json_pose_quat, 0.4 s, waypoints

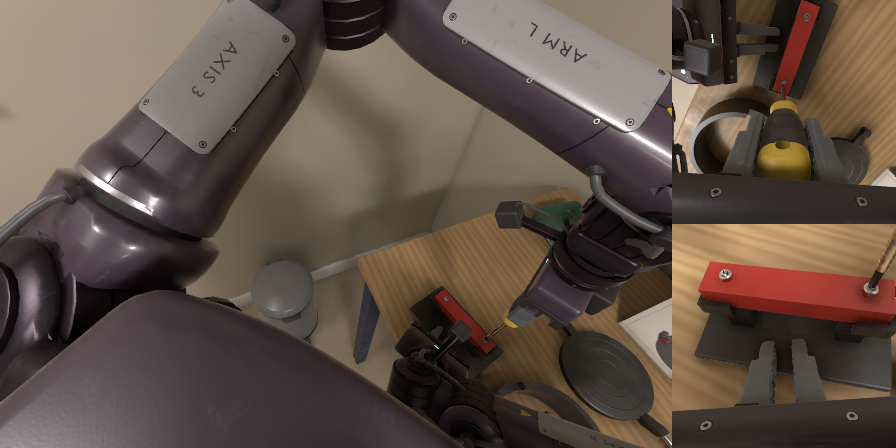R 385 -12 884, 73 -7 -68, -10 -100 0, 13. L 404 -69 1086, 1 0 -100, 99 -11 1, 32. Base. Camera 113 43 1508, 47 35 -81, 60 -80 0
{"right": {"position": [0.385, -0.012, 0.884], "rotation": [0.017, 0.915, -0.046, 0.400], "gripper": 0.013}, "left": {"position": [0.404, -0.069, 1.086], "rotation": [0.003, 0.745, 0.668, 0.005], "gripper": 0.032}, "base": [0.000, 0.000, 0.000]}

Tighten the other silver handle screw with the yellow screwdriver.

{"right": {"position": [0.385, -0.013, 0.877], "rotation": [0.017, 0.918, -0.045, 0.394]}, "left": {"position": [0.403, -0.069, 1.079], "rotation": [0.004, 0.592, 0.806, 0.003], "gripper": 0.000}}
